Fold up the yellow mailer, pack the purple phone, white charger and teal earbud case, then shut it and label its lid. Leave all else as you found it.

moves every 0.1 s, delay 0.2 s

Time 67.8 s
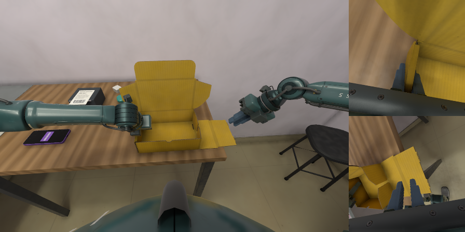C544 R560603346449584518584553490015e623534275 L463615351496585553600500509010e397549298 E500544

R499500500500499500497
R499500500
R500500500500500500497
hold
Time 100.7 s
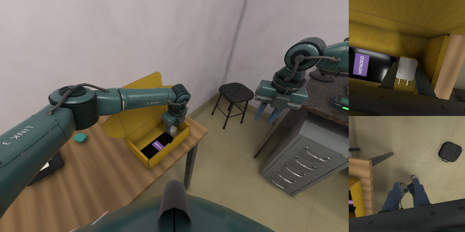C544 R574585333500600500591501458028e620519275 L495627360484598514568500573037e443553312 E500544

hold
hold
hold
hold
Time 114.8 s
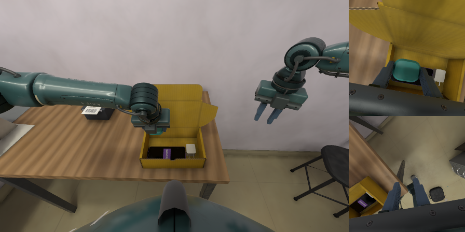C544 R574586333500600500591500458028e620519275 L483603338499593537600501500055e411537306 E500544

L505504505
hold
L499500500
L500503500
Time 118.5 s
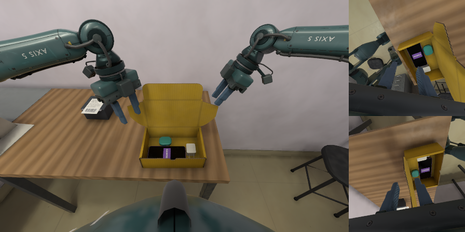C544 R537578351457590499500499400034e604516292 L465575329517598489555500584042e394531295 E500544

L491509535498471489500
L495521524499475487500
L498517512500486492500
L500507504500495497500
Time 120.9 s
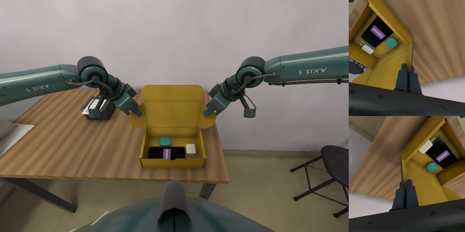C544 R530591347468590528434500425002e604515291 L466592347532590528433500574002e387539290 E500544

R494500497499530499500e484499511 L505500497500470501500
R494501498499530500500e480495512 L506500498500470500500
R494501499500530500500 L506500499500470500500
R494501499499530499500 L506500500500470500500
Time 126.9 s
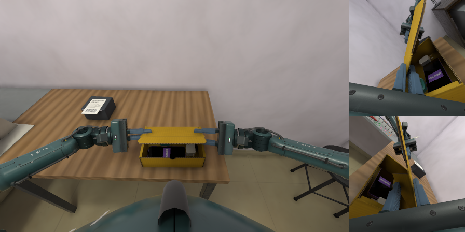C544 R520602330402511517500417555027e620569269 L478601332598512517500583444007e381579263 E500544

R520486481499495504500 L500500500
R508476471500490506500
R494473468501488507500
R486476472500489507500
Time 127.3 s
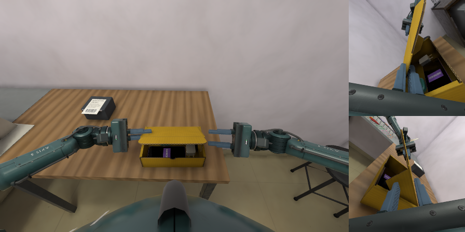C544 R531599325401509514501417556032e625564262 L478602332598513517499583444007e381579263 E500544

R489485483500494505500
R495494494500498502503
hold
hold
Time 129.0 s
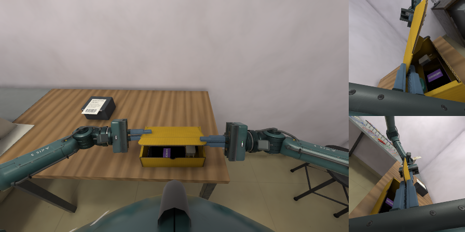C544 R520589315400500500500416555002e624565264 L478602332598513517499583444007e381579263 E500544

R500507498527500500500e498505498 L473498496501500499509
R500507499527500500500 L467493499503502499500
R500507500528500500500 L471489504506505500512
R500507501528500500500 L484479518513510501500
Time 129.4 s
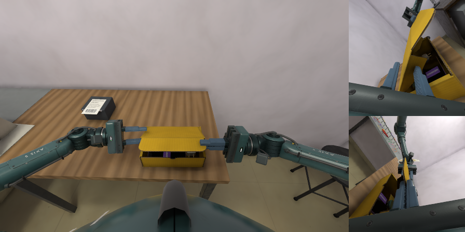C544 R520592314400500501500403524002e624568262 L472602331598512517500583445033e379578260 E500544

R500507501528500500500 L499473531521515500517
R500507502528500500500 L512481531526519500500
R500507502528500500500 L519493524528521501519
R500506503528501500500 L523501519529522501500
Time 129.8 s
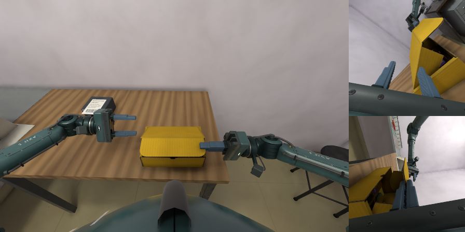C544 R521595314400500500500401484002e622572261 L465594338599510505493592462054e382577267 E500544

R500506503528501500500 L524505517529522501519
R500506505528500500500 L523508516529521501500
R500505505528500500500e495508501 L520512514528521501519
R499505505528500500500e495508501 L519519510529521501500
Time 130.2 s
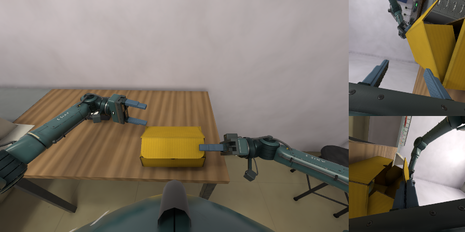C544 R521598315400500500499415447002e621576260 L474593347596514478487599507081e400579288 E500544

R499505505526501500500e495508500 L518525505528520501510
R499503503516501501500 L518526496523515500500
R500500500506500501522 L520523489518510500500
R500494497496500500500 L517519483514505501500
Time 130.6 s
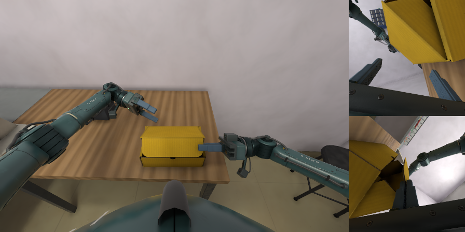C544 R520600317400501500499442418002e618579260 L482600351586529458495587549105e420573302 E500544

R500490495488500500528 L513513483511501501500
R500488494485500500500 L507508489506500500500
R503488494486500500500
R519491496491500500500 L501501499500500500500
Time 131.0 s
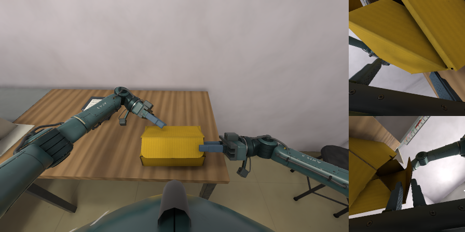C544 R520598316400500500500440420023e619578260 L489608346582539458500573568105e418577299 E500544

R533495498498500498488
R531487497507499487500
R520476494514498476484
R503473492518497470500
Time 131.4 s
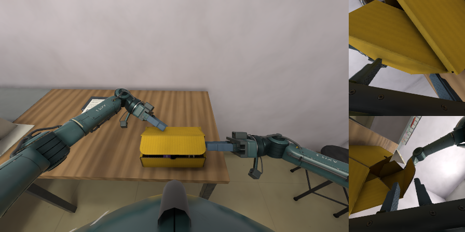C544 R528595314400502500499430429028e624572256 L490609344582540458500572569105e418578298 E500544

R490476492519497469493
R480478494519497469500
R474482495518497469495
R465489495517497469500
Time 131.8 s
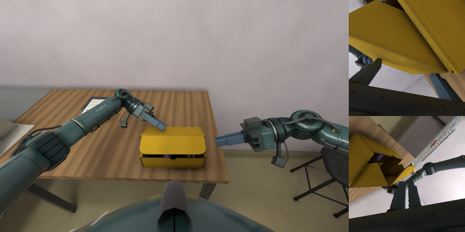C544 R530585311409541502477454414003e630555255 L490609344582540458500572569105e418578298 E500544

R458497496517498471500
R453502498516498473500
R452504498515499475500
R453507499513499480500
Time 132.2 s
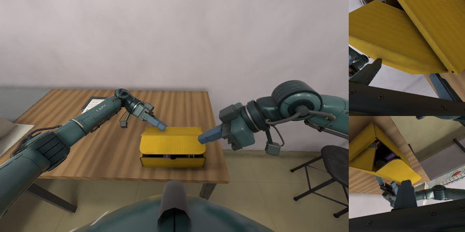C544 R516580309435575514468490406000e620553277 L490609344582540458500572569105e418578298 E500544

R455512499509500486500
R457516499506500490500
R461517500504499494500
R476512500502499497500 L500500500
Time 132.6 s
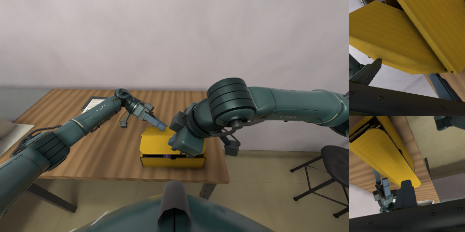C544 R496583309460587528470517406000e591550304 L490609344582540458500572569105e418578298 E500544

hold
hold
hold
R500513501
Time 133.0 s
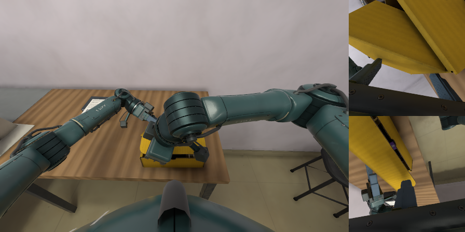C544 R485588309465588531472522407000e576550310 L490609344582540458500572569105e418578298 E500544

R500525503 L501500500
R501527504
R501523504
R501520505
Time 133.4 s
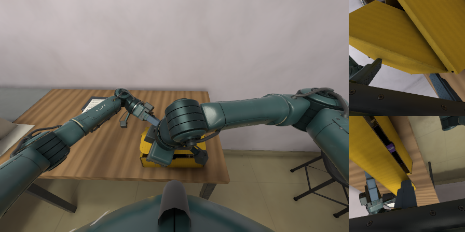C544 R485593310465588531472522406000e577554309 L490609344582540458500572569105e418578298 E500544

R502517508e505504498
R504515511
R505514513
R506514513
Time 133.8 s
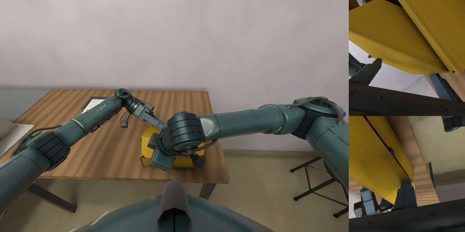C544 R486601312464588531472522406000e578558308 L490609345582540459500572569105e418578298 E500544

R507514512 L500501498500500500500
R505512507 L500503496505500500500
R504510502 L500505494511500500500
R502508498 L500506494512500500500
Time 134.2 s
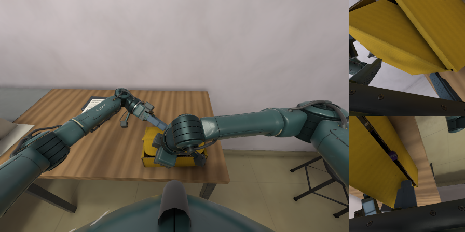C544 R488607316464588531473521406000e581560306 L490609345582540459500571570105e417578298 E500544

R502507497 L499505495510500501500
R502506497 L499505496509501501500
R501504496500500499500 L499505496508501500500
R500495495499496495500 L500505497505500500500
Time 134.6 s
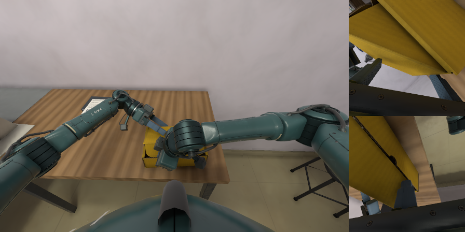C544 R488611315464588531473522406000e582562305 L490610343582546467500559581105e412580295 E500544

R501486493497492490500
R506474496497493490500
R511469500498496494500
R516475511
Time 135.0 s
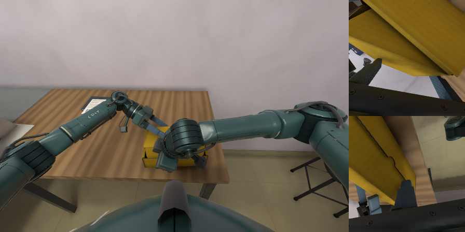C544 R489609313469591527480522404000e579559307 L490611342582548470500552585105e409580293 E500544

R518488521500499499500
R515507520 L500502499
R509522513500500500500 L498501500
R505528506 L491495505498501501500
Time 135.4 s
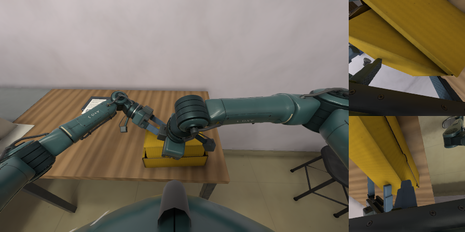C544 R495599317473593524485521403000e584552307 L490611342582548470500553585105e409580293 E500544

R503528503 L483488511495501500500
R501524501 L479483516494500500500
R500519500 L480484514495500500500
R500511501 L488489509497500500500
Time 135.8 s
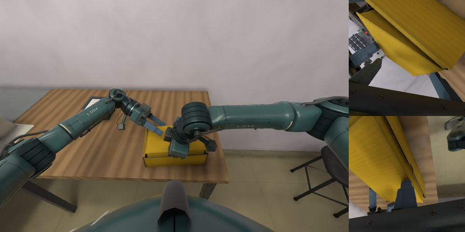C544 R498609320473593524485521403000e586557305 L487609344582548468500555583105e410578294 E500544

R500505500 L496497504
R500491499
R500477499
R499478499
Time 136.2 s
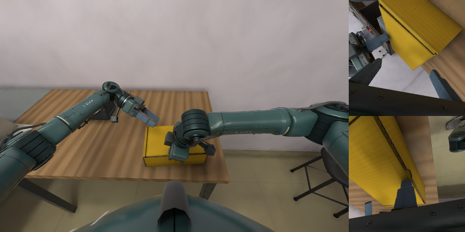C544 R498612321473593525485521403000e587559305 L481605349582546466500559581105e411575297 E500544

hold
R500499499
hold
L497500499501500502500
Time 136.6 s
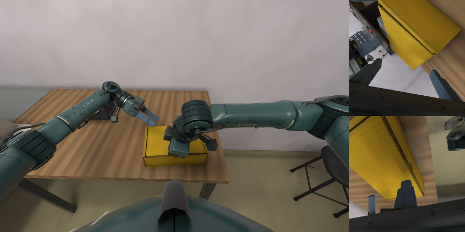C544 R498606320473593524485521403000e586555305 L481604348582546466500559581105e411575297 E500544

L484499496505504512500
L468499493510507523500
L457510492513506527500
L453524490513503526500
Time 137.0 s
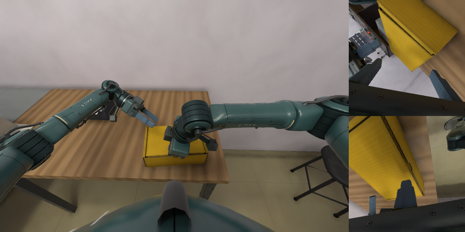C544 R498606320473593524485521403000e587555305 L479605348578553465498557582105e409573297 E500544

L453532488511501522500
L454532485509501518500
L455529481508503515500
L454524477507506513500
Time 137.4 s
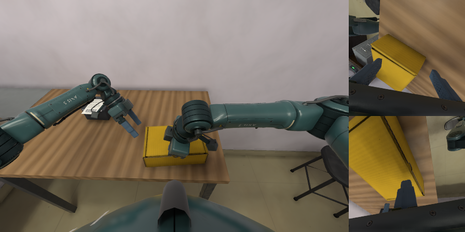C544 R498606320473593524485521403000e587555305 L459613343550583474485538591105e396567292 E500544

L453517473506510511500
L454510471506512510500
L455503469506514509500
L456497467506516507500
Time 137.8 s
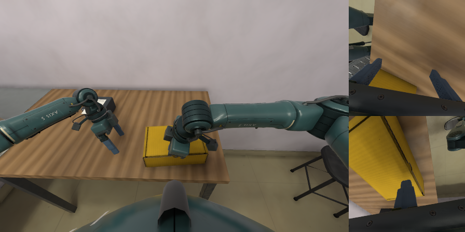C544 R498606320473593524485521403000e587555305 L440623334531593481487524596105e384565280 E500544

L457491466505518506500
L459487467505519505500
L460483466505520505500
L462481466504520504500
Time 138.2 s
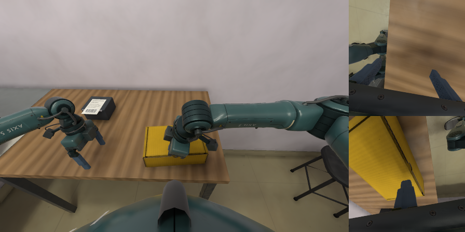C544 R498606320473593524485521403000e587555305 L421622320516597484507515599105e373558266 E500544

L463479467504521503500
L464478468504521502500
L465475467504521502500
L467474467504522501500
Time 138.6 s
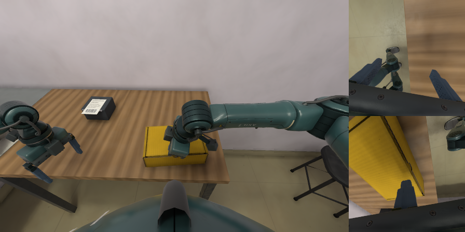C544 R498606320473593524485521403000e587555305 L404614305506599488536509593105e366546247 E500544

L467473468504522501500e505471448
L467472468503522501500e510473450
Re500496501 L468471468503522500500e514476450
L469470468503523500500
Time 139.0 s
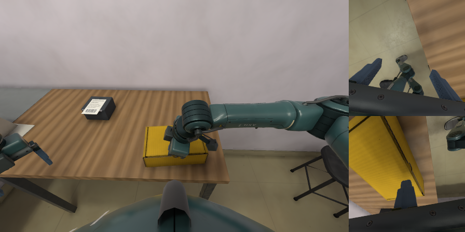C544 R498606320473593524485521403000e587555305 L390603291501600494563504577105e365531226 E500544

L470469468503523500500
R500500500 L472471470502521500500
L483482482501513500500
L493494494
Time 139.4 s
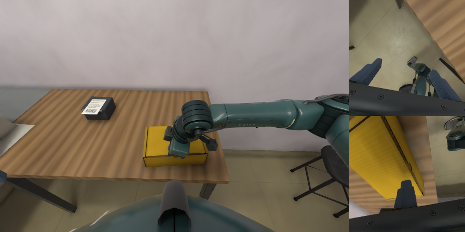C544 R498606320473593524485521403000e587554305 L376590277500600499585501552105e373522204 E500544

L499500500500501500500
hold
hold
hold
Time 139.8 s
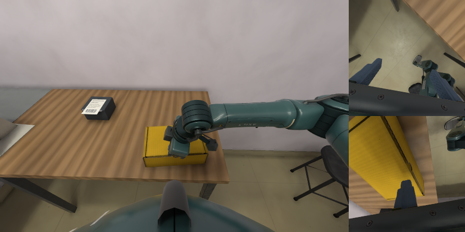C544 R498606320473593524485521403000e587554305 L372585273500600500591500542105e376521198 E500544

B501502498
B501505494
B502510489
B503515484
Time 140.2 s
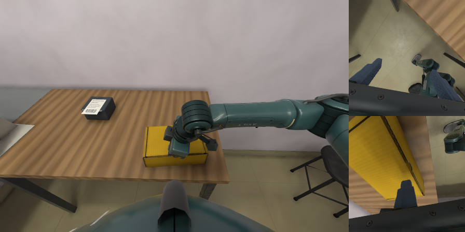C544 R498606320473593524485521403000e586554305 L372585273500600500591500542105e376521199 E500544

L499501500 B504519480
B505522476
B506525472
B506529468
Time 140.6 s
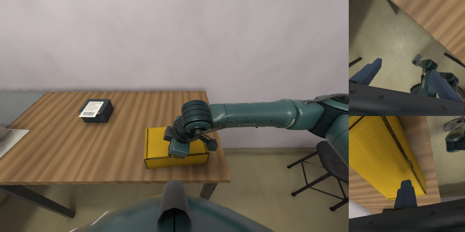C544 R498606320473593524485521403000e586554305 L372585273500600500591500542105e376521198 E500544

B507532466
B508533464
B508535461
B508537459
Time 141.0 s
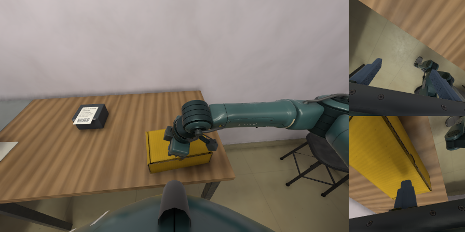C544 R498606320473593524485521403000e587554305 L372586273500600500591500542105e376521199 E500544

B509538458
B509538459
B509538458
B509538459
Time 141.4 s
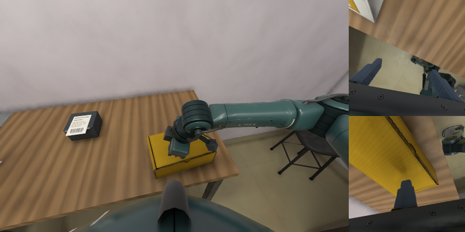C544 R498606320473593524485521403000e587554306 L372586273500600500591500542105e376521199 E500544

B509537460
B508535462
B508533463
B507530466
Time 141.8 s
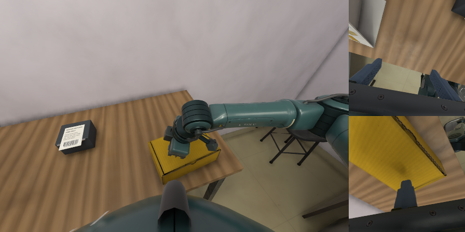C544 R498606320473593524485521403000e587554305 L372586273500600500591500542105e376521199 E500544

B506528469
B505525473
B505522476
B504518481
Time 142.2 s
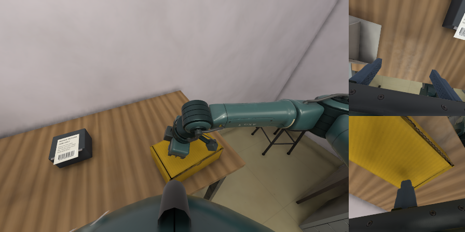C544 R498606320473593524485521403000e587554305 L372586273500600500591500542105e376521198 E500544

B503514485
B502509490
B501505494
hold
